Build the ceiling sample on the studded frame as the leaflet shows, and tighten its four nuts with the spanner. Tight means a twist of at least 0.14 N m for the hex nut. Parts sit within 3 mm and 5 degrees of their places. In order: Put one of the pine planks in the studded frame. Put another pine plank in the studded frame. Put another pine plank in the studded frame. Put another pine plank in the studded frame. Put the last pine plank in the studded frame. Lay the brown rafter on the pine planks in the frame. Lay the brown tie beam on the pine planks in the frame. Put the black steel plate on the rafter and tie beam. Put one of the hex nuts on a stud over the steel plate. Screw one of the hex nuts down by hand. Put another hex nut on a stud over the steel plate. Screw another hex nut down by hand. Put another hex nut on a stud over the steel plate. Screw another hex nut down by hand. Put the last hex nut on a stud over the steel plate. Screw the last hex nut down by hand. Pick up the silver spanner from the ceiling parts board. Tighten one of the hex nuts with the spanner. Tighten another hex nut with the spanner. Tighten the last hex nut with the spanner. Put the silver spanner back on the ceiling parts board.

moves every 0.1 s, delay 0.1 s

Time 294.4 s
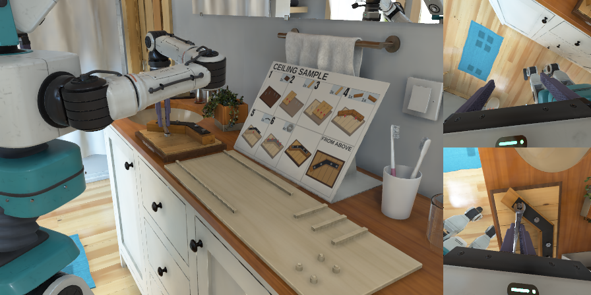C521 R450594546501600500597499526013e491539484 L337557544500600500591500458128e268516528

hold
R499500500500499501500
hold
hold
R497499499500506500500
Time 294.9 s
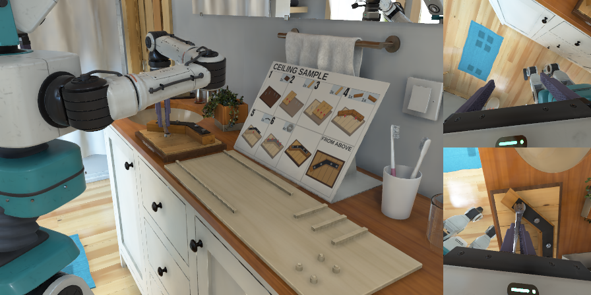C521 R450594547500600500597500526013e491539484 L337557544500600500591500458128e268516528

R494499499500512500500
R493499499500515500500
R492500499500517500500
R491500499500518500500
R491500500500518500500
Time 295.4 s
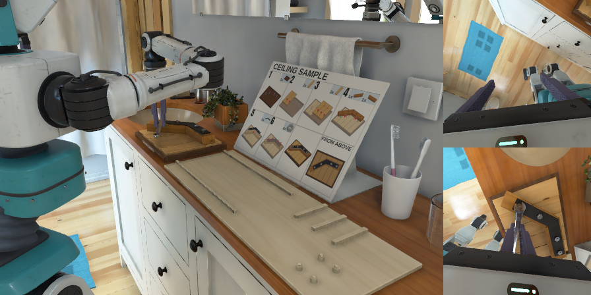C521 R446594546500600500600500497013e489539486 L337557544500600500591500458128e268516528

R491500501500518500500
R491500501500518500500
R491500502500518500500e496495503
R491499503500519500500e495495504
R491499503500519500500
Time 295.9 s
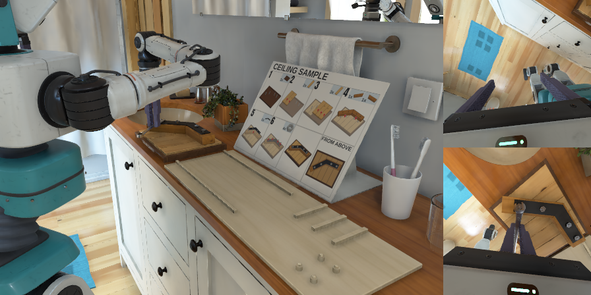C521 R441594547500600499593500463013e487538488 L337557544500600500591500458128e268516528

R492500504500518500500
R492500504501518500500
R492500505501519500500
R493499506500519500500
R493499506500518501500
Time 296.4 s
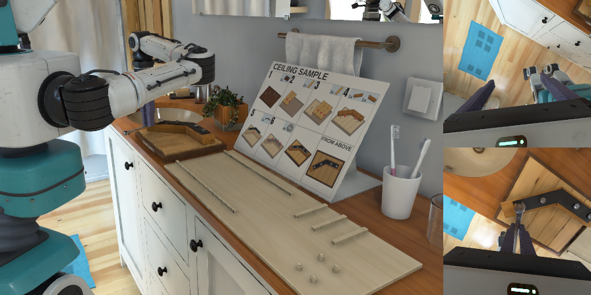C521 R437594549500600499575499433013e483538492 L337557544500600500591500458128e268516528

R494500507501518500500
R494500507501519500500
R495499508501519500500
R495500508500519500500e493497505
R496500508500519500500e493494504
